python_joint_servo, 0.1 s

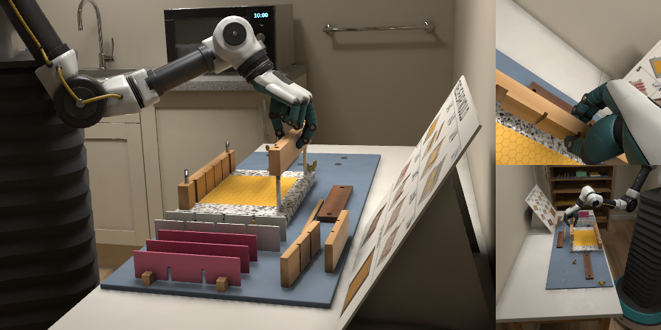R joints 19 3 92 -17 -79 30, 534 -304 132, 1 -1 -100, 85 -53 2, 14, tips 15 29 124, 23 58 125, 6 59 125, -10 43 56, -22 42 50. Torso joints 454. Base. Camera 165 -1451 387, 23 94 -24, 97 -24 -4
arm.servo_j([0.340, 0.050, 1.606, -0.292, -1.374, 0.524])
arm.gripper.move(0.014)
arm.move_thumb(0.015, 0.029, 0.124)
arm.move_index(0.023, 0.058, 0.125)
arm.move_middle(0.006, 0.059, 0.125)
arm.move_ring(-0.010, 0.043, 0.056)
arm.move_little(-0.022, 0.042, 0.050)
torso.move(0.454)
base.move(0.000, 0.000, 0.000)

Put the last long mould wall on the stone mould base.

arm.servo_j([0.335, 0.049, 1.596, -0.294, -1.359, 0.530])
arm.gripper.move(0.000)
arm.move_thumb(0.018, 0.049, 0.118)
arm.move_index(0.021, 0.047, 0.121)
arm.move_middle(0.005, 0.050, 0.121)
arm.move_ring(-0.010, 0.043, 0.055)
arm.move_little(-0.021, 0.041, 0.051)
